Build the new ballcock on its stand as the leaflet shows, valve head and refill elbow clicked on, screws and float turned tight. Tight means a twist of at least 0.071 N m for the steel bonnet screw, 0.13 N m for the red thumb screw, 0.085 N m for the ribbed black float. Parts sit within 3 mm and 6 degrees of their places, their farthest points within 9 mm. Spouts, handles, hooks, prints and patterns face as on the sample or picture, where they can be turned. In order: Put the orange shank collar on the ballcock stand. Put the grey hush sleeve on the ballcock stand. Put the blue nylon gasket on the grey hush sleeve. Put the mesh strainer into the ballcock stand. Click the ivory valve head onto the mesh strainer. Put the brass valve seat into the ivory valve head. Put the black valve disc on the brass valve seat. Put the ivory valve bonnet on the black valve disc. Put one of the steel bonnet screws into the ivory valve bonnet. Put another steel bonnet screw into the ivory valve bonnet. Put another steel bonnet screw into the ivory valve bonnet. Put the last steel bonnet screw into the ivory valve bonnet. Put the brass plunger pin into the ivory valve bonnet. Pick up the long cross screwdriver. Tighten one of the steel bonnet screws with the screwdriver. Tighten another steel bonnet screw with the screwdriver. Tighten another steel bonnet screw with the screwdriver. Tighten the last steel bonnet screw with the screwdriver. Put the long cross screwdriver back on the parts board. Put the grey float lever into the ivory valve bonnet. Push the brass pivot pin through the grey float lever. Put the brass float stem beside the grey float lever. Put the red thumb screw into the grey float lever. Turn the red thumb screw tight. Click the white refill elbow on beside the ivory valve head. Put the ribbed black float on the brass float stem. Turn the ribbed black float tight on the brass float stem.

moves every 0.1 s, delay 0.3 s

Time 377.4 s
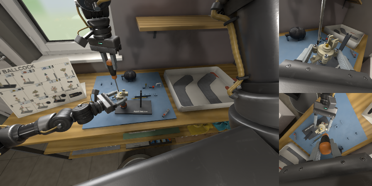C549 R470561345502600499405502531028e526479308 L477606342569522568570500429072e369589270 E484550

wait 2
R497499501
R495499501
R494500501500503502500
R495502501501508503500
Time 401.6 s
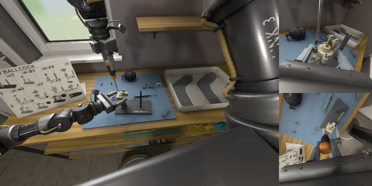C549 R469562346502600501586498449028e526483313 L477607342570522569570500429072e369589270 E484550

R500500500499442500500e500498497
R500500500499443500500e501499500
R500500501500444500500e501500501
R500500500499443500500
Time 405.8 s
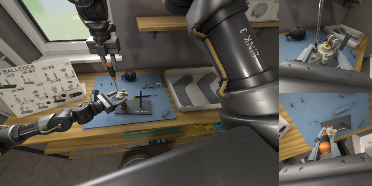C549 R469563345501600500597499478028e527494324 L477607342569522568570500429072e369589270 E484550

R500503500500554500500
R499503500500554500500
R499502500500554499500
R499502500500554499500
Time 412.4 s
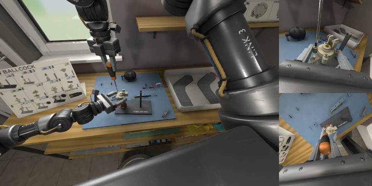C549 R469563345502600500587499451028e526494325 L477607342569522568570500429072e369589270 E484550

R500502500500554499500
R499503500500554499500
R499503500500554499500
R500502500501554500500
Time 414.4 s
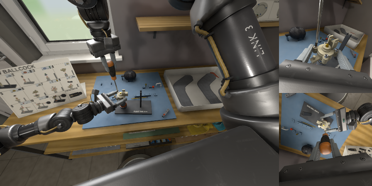C549 R469563346501600500419500441028e528491322 L477607342570522568570500429072e369589271 E484550

hold
R500504500499501500500
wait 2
R500504500499496500500
R500503500499493500500e500496497
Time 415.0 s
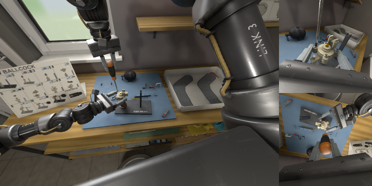C549 R469563345501600500415501447028e527490321 L477607342570522568570500429072e369589270 E484550

R499497500
R499492500500494500500
R499492500500476500500e498489488
R500496500499456500500e499489488
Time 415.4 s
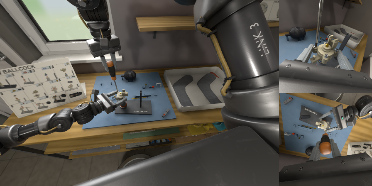C549 R469563345501600499418500443028e528489321 L477607342570522568570500429072e369589270 E484550

R501499500499445500500
R500500501499442500500
R500500501500442500500
R500500500500442500500
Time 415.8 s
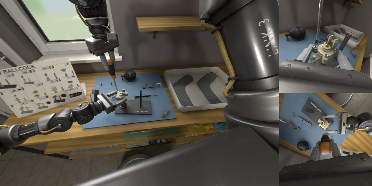C549 R469561345501600499457500409028e527485316 L477607342570522568570500429072e369589270 E484550

R500499500500443500500
R500500500499443500500
R500500500499442500500
R500500500499442500500e501498498
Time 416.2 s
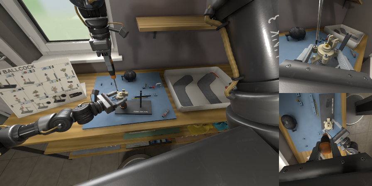C549 R469561345502600500528499404028e526482312 L477607342570522568570500429072e369589270 E484550

R500499501499443501500e502501502
R500500501499443501500e502501502
R500500501499442500500e501500500
R500500500500442500500e500499499
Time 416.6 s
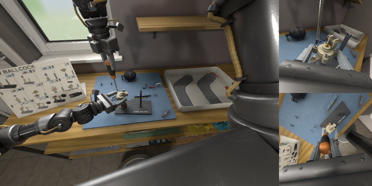C549 R469561345502600500589498455028e526480309 L477607342570522568570500429072e369589270 E484550

R500500500500442500500e501499500
R500500500499443500500e501499500
R500499500499443500500e501500500
R500500500499443500500e501500501
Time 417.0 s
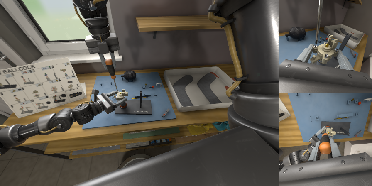C549 R469561345501600501594498535028e526480309 L477607342570522568570500429072e369589270 E484550

R500500500499442500500e501500500
R500500500499442500500e501500501
R500500500499442500500e501500500
R500500500499442500500e501500500
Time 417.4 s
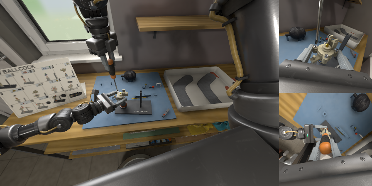C549 R469561345501600501538499592028e527480309 L477607342570522568570500429072e369589270 E484550

R500500500499442500500e500500500
R500499500499443500500e501500500
R500499501499443500500e501500500
R500500498499446500500
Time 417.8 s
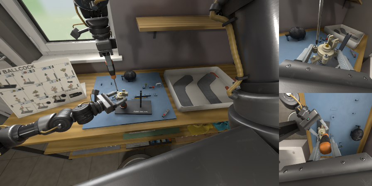C549 R469561345501600500449500586028e527480309 L477607342570522568570500429072e369589270 E484550

R500501489500465500500
R500501478500486500500
R500500474
R501501478
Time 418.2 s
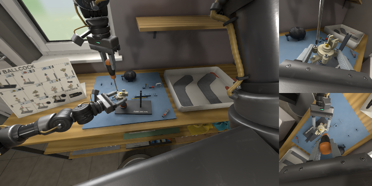C549 R469561345501600500407501536028e527479309 L477607342570522568570500429072e369589270 E484550

R500501488
R500500496
hold
R500499501500499500500
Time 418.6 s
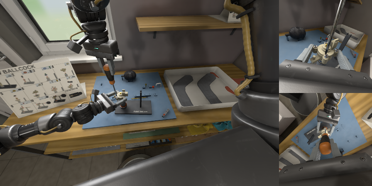C549 R469562335501600500405501531028e529476306 L477607342570522568570500429072e369589270 E484550

hold
R500500500
hold
hold
hold
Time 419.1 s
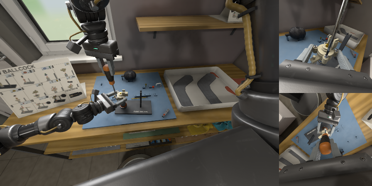C549 R469561335501600500405501530028e530476306 L477607342570522568570500429072e369589270 E484550

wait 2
R500501501500503500500
R500503501500509500500
R500504500500521500500
R500503500501537500500
R500503500501549500500
R500503501500554500500
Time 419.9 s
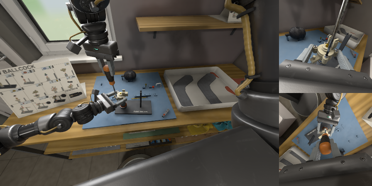C549 R469562335501600500406501535028e530477307 L477607342570522568570500429072e369589270 E484550

R500503501500554500500
R500503501501554500500
R500502500501554500500
R500502501501555501500
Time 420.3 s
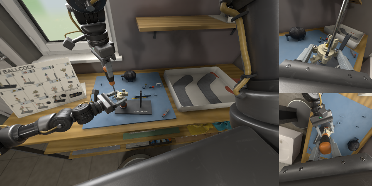C549 R469562335501600500452500588028e530480312 L477607342570522568570500429072e369589270 E484550

R500502501501554500500
R500502501501554500500
R500502500501554500500
R500502501501553500500
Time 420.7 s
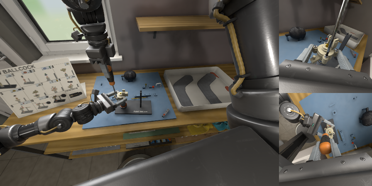C549 R469562335501600501527499596028e530484317 L477607342569522568570500429072e369589270 E484550

R500502501501553500500
R501502501501554500500
R501502501501554500500
R501502501501554500500
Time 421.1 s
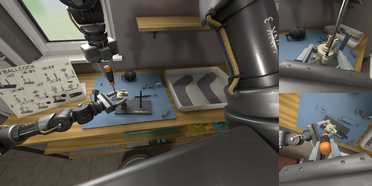C549 R469562335502600501586498551028e529488321 L477607342569522568570500429072e369589270 E484550

R500502501501554500500
R500502500501554500500
R500502500501554500500
R500502500501554500500
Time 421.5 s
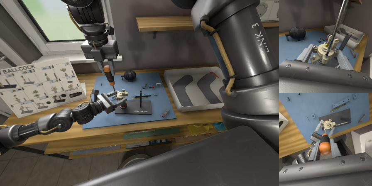C549 R469562335502600500597499477028e529492324 L477607342569522568570500429072e369589270 E484550

R500502501500554500500
R500502501500554500500
R500503500500554500500
R500503500501554499500
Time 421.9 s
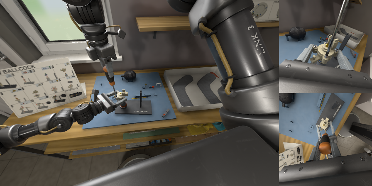C549 R469563335502600500562499422028e529493325 L477607342569522568570500429072e369589270 E484550

R500502500500554499500
R500502501500546500500
R500502500500527500500
R500502500
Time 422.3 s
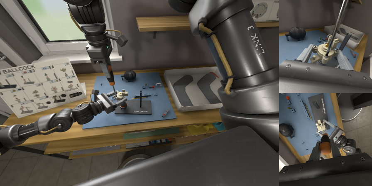C549 R469563335501600500490500400028e529493325 L477607342569522568570500429072e369589270 E484550

hold
hold
R500497500
R500495500500496500500e500492493
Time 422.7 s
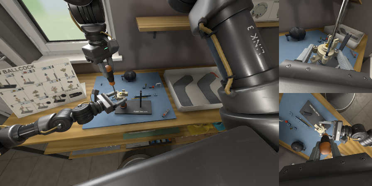C549 R469563335501600500450500413028e529493325 L477607342569522568570500429072e369589270 E484550

R499496500500477500500e501480482
R500498500499456500500e501479481
R501499500499445500500
R500500501499442500500
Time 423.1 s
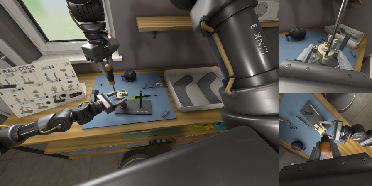C549 R469561335501600499461500408028e529489321 L477607342569522568570500429072e369589270 E484550

R500500501500442500500
R500500500500443500500e500488487
R500499500499444500500
R500499500499443500500
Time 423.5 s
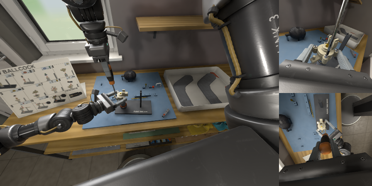C549 R469561335502600499530499405028e530485317 L477607342569522568570500429072e369589270 E484550

R500500501499442500500
R500500501499442500500
R500500500499443501500e500490486
R500500500500442501500
